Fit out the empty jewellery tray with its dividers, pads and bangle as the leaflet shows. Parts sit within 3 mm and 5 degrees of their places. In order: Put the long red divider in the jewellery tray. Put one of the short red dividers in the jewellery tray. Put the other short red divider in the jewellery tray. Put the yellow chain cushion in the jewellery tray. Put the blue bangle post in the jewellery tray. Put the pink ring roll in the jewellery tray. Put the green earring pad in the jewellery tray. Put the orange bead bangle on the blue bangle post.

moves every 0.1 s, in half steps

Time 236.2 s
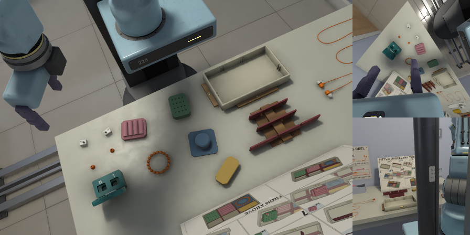C563 R433600317488599497506504600072e444514392

R500500500500500500460
R519506499500498500460
R548514499500496500460
R575522498501492497460
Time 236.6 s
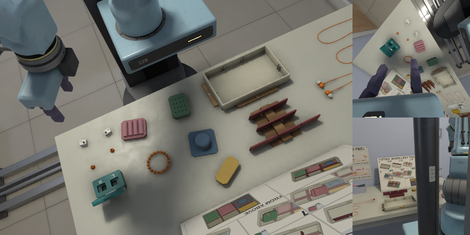C563 R440602317488599497504504600046e444514391

R594528497501490497461
R602532497501488497500
R606532497501488497500
R605530495502488496500
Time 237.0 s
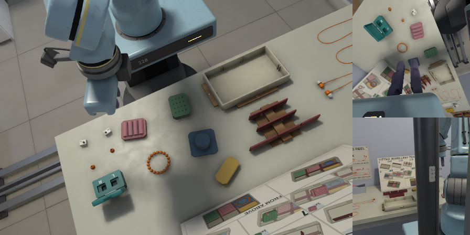C563 R459608316490599497496503600014e448515386

R606530497502486496500
R604532498501486497500
R606532497499486496500
R603532496501486494500
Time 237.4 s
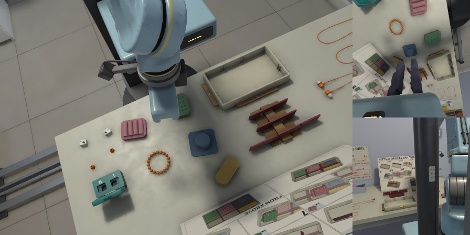C563 R485616316494600497484502599014e453519377

R603530496502486496500
R603530496501486497500
R606532497501486497500
R604532498502486496500
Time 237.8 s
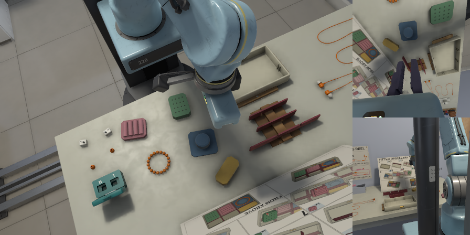C563 R508623315496600498474501597014e462525366

R603532496502486496500
R604530498502488496500
R604530498501488497500
R603536499501488497500
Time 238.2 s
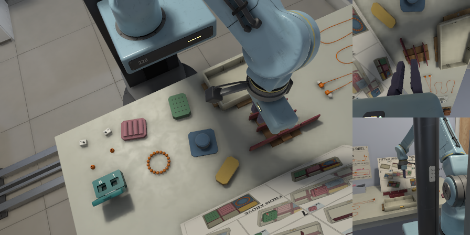C563 R531630315498600499465500594014e474533357

R600542498502488496500
R580546497502492496500
R555550497501494497500
R528538498499496498500
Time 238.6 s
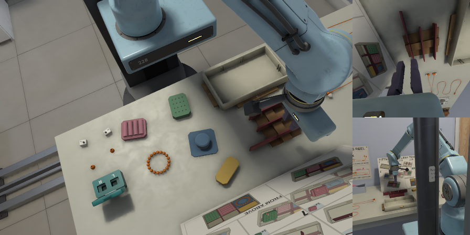C563 R546640315500600500459500591014e486544350

R509516499
hold
hold
R500504500
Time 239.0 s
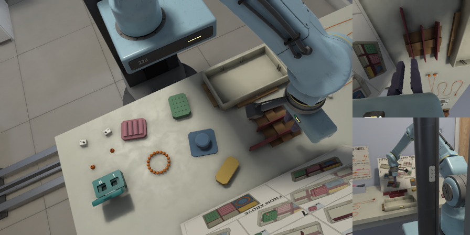C563 R547641315500600500459500591014e487545349

R502522503e502512489
R503544505
R502556503
R503556505
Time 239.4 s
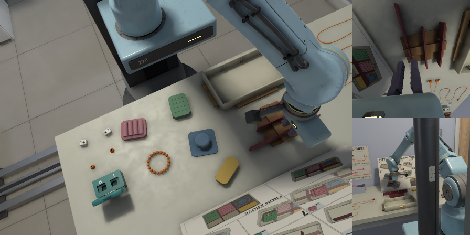C563 R547650315500600500459500591014e489549346

R501548502
R500540500
R502522499
R503508498
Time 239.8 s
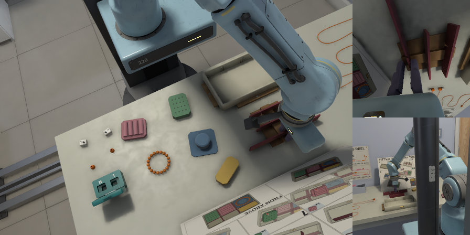C563 R548657315500600500459500591014e491553344

hold
hold
R500498500500500500486
hold
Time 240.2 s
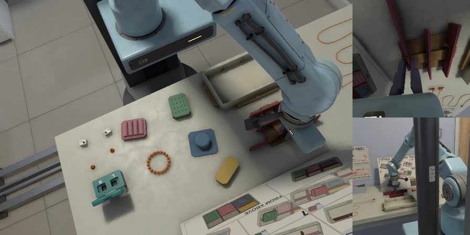C563 R548657315500600500459500591011e492554344

hold
hold
hold
hold
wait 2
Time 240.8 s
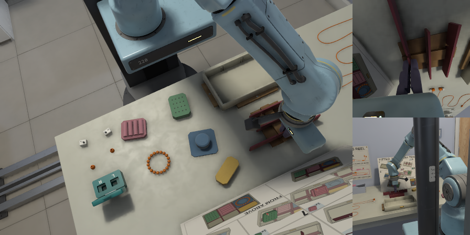C563 R548657315500600500459500591002e491554344

R500474500
R498448501500504500500
R495446511499528498500
R492464520500552500500
